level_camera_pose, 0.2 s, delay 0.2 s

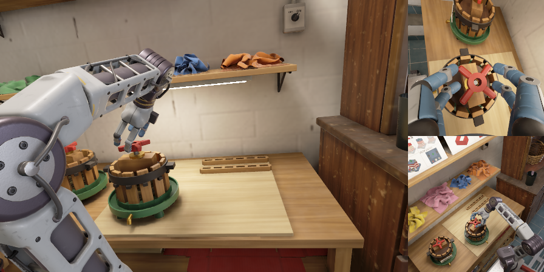R -249 204 691, -51 76 40, 31 -28 91, 60, tips 19 -38 146, 18 38 146, -18 38 146, -18 -38 147. Base. Camera 458, -3 31 95, 99 11 0
R438551423449576540531472591060t500500500i500500500m500500500r500500500 B500500500

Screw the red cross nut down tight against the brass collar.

R434551425450576540531472591059
